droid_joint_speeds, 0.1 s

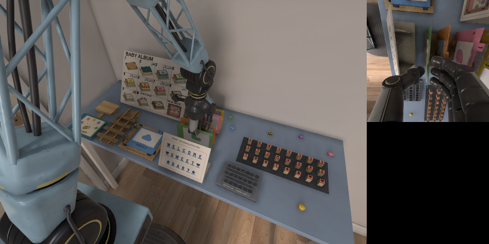R joints 10 20 -7 128 6 29 -17, 550 -140 956, 5 -1 -100, 99 -9 6, 13, tips 0 -20 176, 30 17 178, 0 17 178, -30 17 178. Torso joints 506. Base. Camera 51 -281 1540, 63 26 -73, 34 -94 -4

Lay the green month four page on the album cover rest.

[0.00, 0.00, 0.00, 0.00, 0.00, 0.00, 0.00, 0.92, 0.000, 0.000, 0.000, 0.000, 0.000, 0.000, 0.000, 0.000, 0.000, 0.000, 0.000, 0.000, 0.000, 0.000, 0.000, 0.00]
